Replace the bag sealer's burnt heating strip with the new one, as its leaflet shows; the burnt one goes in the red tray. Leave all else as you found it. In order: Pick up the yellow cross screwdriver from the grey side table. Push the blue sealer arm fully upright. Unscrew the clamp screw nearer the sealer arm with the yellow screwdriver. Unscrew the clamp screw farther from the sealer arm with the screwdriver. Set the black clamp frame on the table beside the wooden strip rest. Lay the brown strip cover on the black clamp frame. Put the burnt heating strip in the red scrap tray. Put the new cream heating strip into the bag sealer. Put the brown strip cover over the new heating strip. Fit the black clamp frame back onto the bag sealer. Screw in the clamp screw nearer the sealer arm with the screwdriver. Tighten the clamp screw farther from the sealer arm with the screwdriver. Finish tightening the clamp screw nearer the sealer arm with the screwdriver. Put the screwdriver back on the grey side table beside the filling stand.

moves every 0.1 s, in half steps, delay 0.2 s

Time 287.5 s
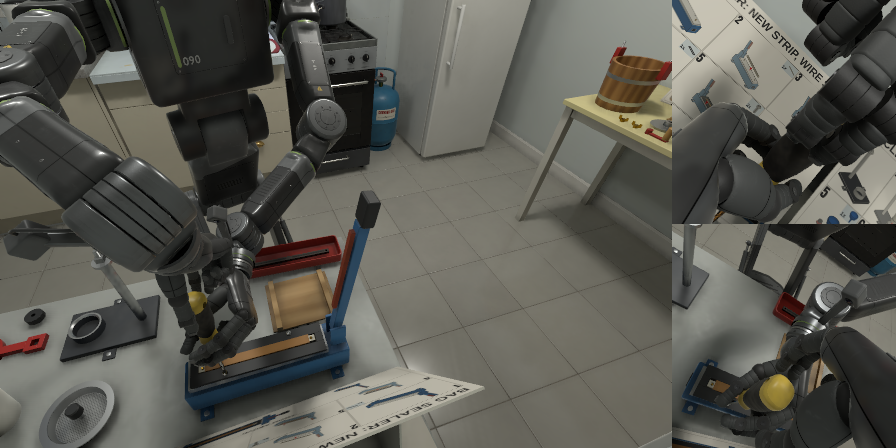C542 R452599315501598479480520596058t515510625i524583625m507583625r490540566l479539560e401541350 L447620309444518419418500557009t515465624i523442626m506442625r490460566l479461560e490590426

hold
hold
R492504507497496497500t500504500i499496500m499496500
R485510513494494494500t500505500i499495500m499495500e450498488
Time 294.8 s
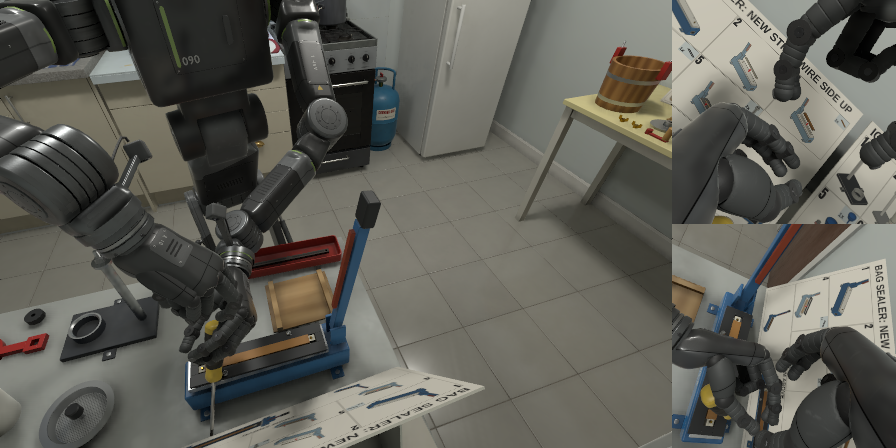C542 R451599315479598494596522515058t515510625i524583625m507583625r490540566l478539560e370540346 L447618309444518419418500557009t515465624i523442626m506441625r490460566l479461560e490589426

R500496506503382503500
R500498506504378505500
R497498505502376506500e600496512
R497498503502376506500
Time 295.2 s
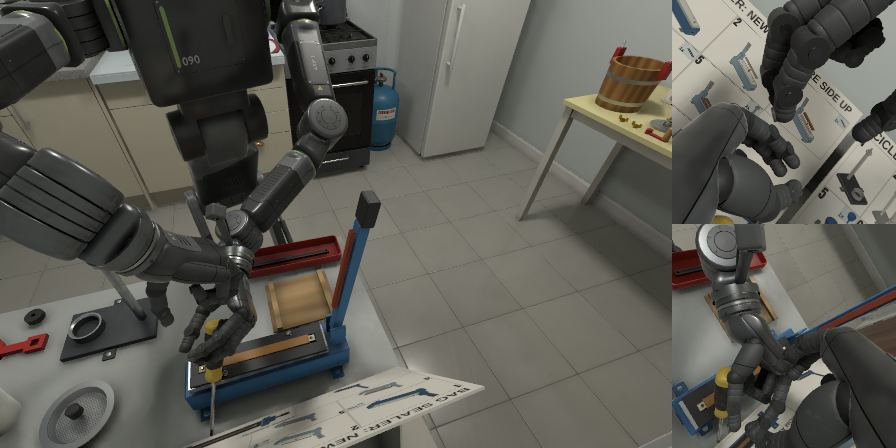C542 R452599315489598481547522586058t515510625i524583625m507583625r490540566l479539560e385543346 L447618309444518419417500556009t515465624i523442626m506441625r490460566l479461560e490589426

R497496503502382506500
R497496503502416506500
R497496503501460504500
R496496501499490503500
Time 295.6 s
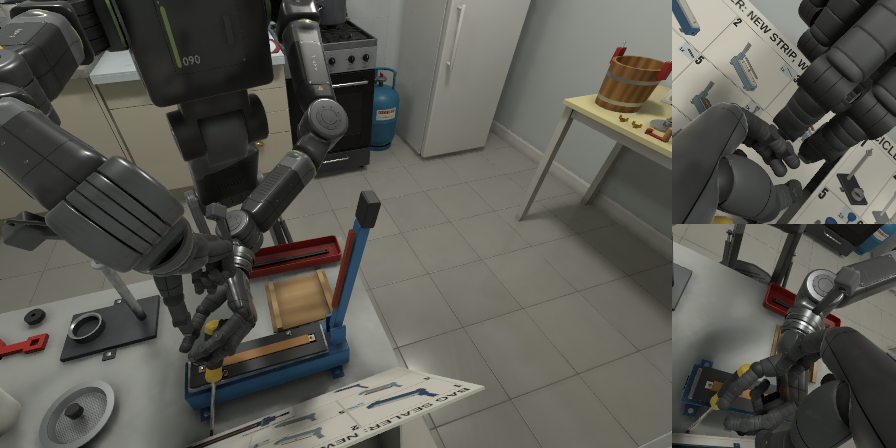C542 R452599315501598479482521596058t515510625i524583625m507583625r490540566l479539560e400542350 L447618309444518419418500557009t515465624i523442626m506441625r490460566l479461560e490589426

hold
hold
hold
hold
